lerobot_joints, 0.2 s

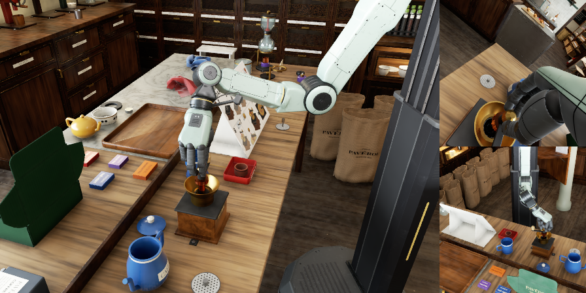R joints 0 23 87 33 -92 -60, 639 121 220, 0 0 -100, 40 92 0, 17, tips 19 38 149, 31 74 150, 8 74 150, -13 50 71. Torso joints 836. Base. Camera 697 994 817, -11 -85 -52, -99 13 0
{"j1.pos": -0.2, "j2.pos": 22.9, "j3.pos": 86.7, "j4.pos": 33.3, "j5.pos": -92.3, "j6.pos": -59.6, "grip.pos": 15, "thumb_x.pos": 19.4, "thumb_y.pos": 37.8, "thumb_z.pos": 148.6, "index_x.pos": 30.9, "index_y.pos": 73.6, "index_z.pos": 150.0, "middle_x.pos": 8.0, "middle_y.pos": 73.7, "middle_z.pos": 149.6, "ring_x.pos": -13.3, "ring_y.pos": 49.8, "ring_z.pos": 70.6, "t1.pos": 836.4, "forward.pos": 0.0, "left.pos": 0.0, "turn_left.pos": 0.0}

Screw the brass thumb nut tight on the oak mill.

{"j1.pos": -2.2, "j2.pos": 17.6, "j3.pos": 94.7, "j4.pos": 25.2, "j5.pos": -84.4, "j6.pos": -41.3, "grip.pos": 1, "thumb_x.pos": 21.0, "thumb_y.pos": 52.5, "thumb_z.pos": 144.1, "index_x.pos": 29.9, "index_y.pos": 65.6, "index_z.pos": 147.1, "middle_x.pos": 7.8, "middle_y.pos": 68.0, "middle_z.pos": 147.0, "ring_x.pos": -13.3, "ring_y.pos": 50.3, "ring_z.pos": 68.9, "t1.pos": 836.5, "forward.pos": 0.0, "left.pos": 0.0, "turn_left.pos": 0.0}
